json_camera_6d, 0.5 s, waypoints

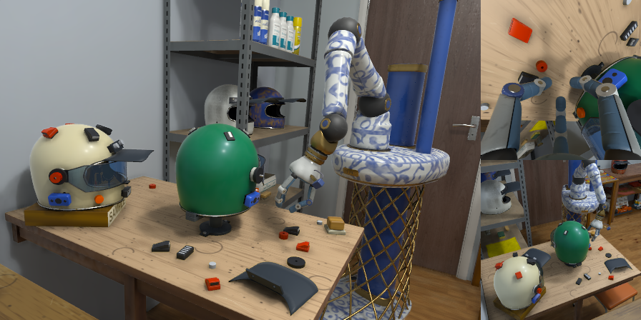R 129 124 965, -48 84 25, -83 -53 18, 34, tips 0 -25 147, 22 12 147, -22 12 147. Base. Camera 429, 5 -98 -21
{"arm": {"position": [0.129, 0.124, 0.965], "rotation": [-0.287, 0.123, -0.950, -0.828, -0.531, 0.181], "gripper": 0.034, "thumb": [0.000, -0.025, 0.147], "index": [0.022, 0.012, 0.147], "middle": [-0.022, 0.012, 0.147]}, "base": [0.000, 0.000, 0.000]}

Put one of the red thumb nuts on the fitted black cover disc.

{"arm": {"position": [0.131, 0.182, 0.987], "rotation": [0.005, 0.204, -0.979, -0.999, -0.049, -0.015], "gripper": 0.035, "thumb": [0.000, -0.025, 0.147], "index": [0.022, 0.013, 0.147], "middle": [-0.022, 0.012, 0.147]}, "base": [0.000, 0.000, 0.000]}
